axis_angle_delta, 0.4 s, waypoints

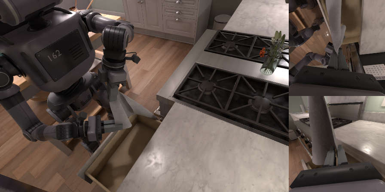R 494 -101 980, 67 70 -24, 74 -66 16, 12. L 483 -74 1127, -14 -31 -94, 90 -43 0, 6. Camera 833 -293 1537, -45 50 -74, 83 55 -13

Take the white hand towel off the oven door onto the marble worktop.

right gripper: 0.0
left position: 0.0 0.0 0.0; gripper: 0.0
